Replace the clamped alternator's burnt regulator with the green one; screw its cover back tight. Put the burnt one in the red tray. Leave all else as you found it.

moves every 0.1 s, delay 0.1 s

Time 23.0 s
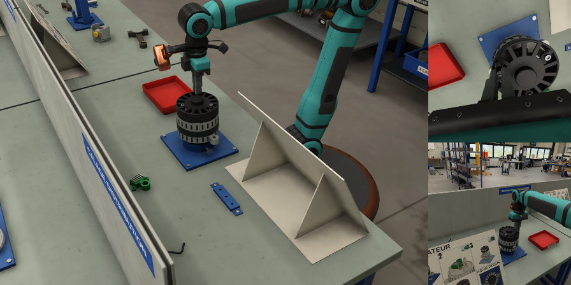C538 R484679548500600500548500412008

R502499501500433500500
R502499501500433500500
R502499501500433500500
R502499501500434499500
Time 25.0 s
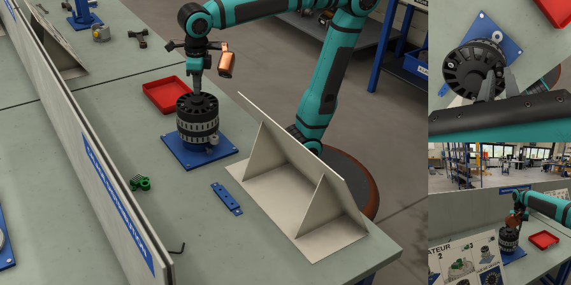C538 R484679548501600500520500598018

R501499500500567501500
R501499501500567501500
R501499500500567500500
R501499500500566500500
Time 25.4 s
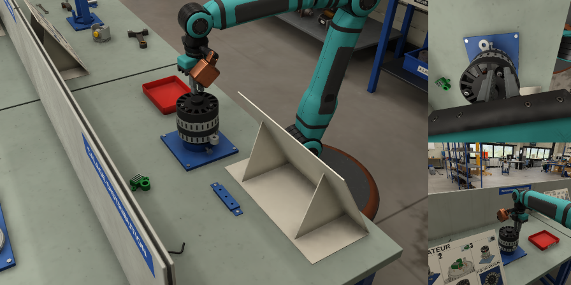C538 R484679548500600500585500553018

R501499500500566500500
R501499500500566500500
R501499501500567501500
R501499500500567501500
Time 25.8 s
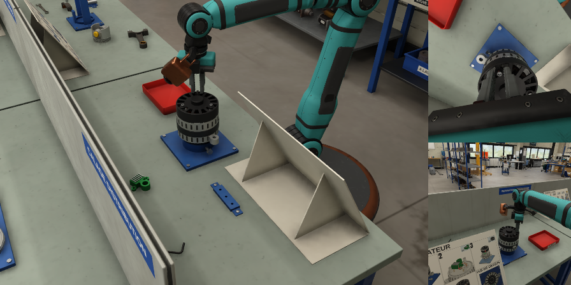C538 R484679548501600500597499476018

R501499501500567501500
R501499500500566500500
R501499500500566500500
R501499500501566500500
